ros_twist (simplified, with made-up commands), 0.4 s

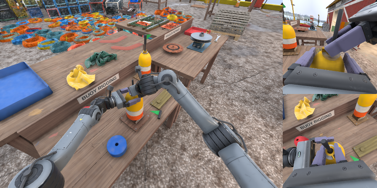R 731 -116 964, 68 19 -71, 27 -96 0, 30. L 732 -121 927, 25 -96 -8, -97 -25 -1, 92. Base. Head -16 46. Camera 238 -22 1447, 67 -19 -72, -28 -96 0

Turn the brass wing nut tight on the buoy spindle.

right_twist: {linear: {x: -0.001, y: 0.001, z: 0.000}, angular: {x: 0.00, y: 0.00, z: -0.19}}
right_gripper: {position: 0.000}
left_twist: {linear: {x: 0.000, y: 0.000, z: 0.000}, angular: {x: 0.00, y: 0.00, z: 0.00}}
left_gripper: {position: 0.079}
cmd_vel: {linear: {x: 0.000, y: 0.000}, angular: {z: 0.000}}
head: {pan: 0.00, tilt: 0.00}
